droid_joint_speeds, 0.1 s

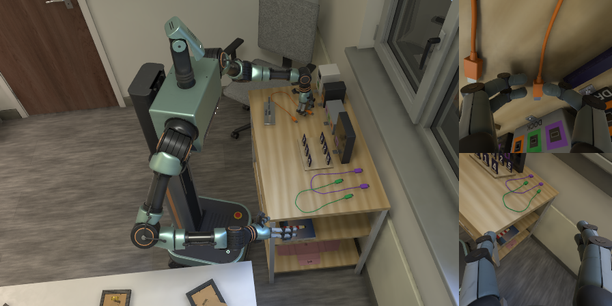R joints -25 45 114 87 -35 8, 445 -248 142, 61 62 -49, 79 -47 38, 126, tips 0 -75 146, 12 74 147, -12 74 147. L joints 9 42 67 49 -74 -135, 462 537 8, 15 -7 -99, 47 88 1, 21, tips 0 18 126, 12 -20 131, -12 -20 130. Torso joints 737. Base. Camera 546 -1024 1558, -21 60 -77, 97 25 -8

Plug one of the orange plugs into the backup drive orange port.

[-0.02, 0.03, 0.00, 0.05, 0.03, -0.03, 0.00, 0.000, 0.000, 0.000, 0.000, 0.000, 0.000, 0.000, 0.000, 0.000, -0.08, 0.08, 0.19, 0.06, -0.07, 0.11, 0.76, 0.000, 0.000, 0.000, 0.000, 0.000, 0.000, 0.000, 0.000, 0.000, 0.000, 0.000, 0.000, 0.00]
